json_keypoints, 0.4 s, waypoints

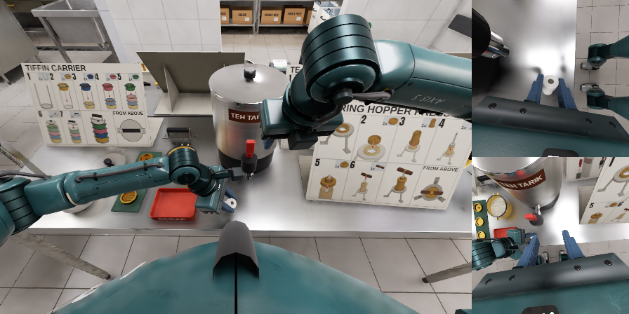R 393 -90 289, 42 4 -91, 10 -100 0, 46. L 386 15 56, 9 -44 -89, -96 19 -19, 27. Base. Head 0 48. Camera 108 0 561, 67 0 -74, 0 -100 0
{"right": {"points": [343.2, -95.1, 397.9, 389.9, -57.3, 288.8, 396.2, -123.4, 288.8]}, "left": {"points": [375.9, 67.5, 162.9, 363.6, 19.3, 51.2, 409.3, 10.4, 60.1]}, "base": [0.0, 0.0, 0.000], "head": [0.000, 0.838]}

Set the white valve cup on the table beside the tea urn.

{"right": {"points": [344.1, -95.6, 397.7, 390.1, -57.6, 288.4, 396.8, -123.7, 288.4]}, "left": {"points": [364.9, 83.9, 126.5, 366.6, -11.8, 51.4, 405.4, -5.3, 54.3]}, "base": [-0.5, 0.7, 0.000], "head": [0.001, 0.837]}
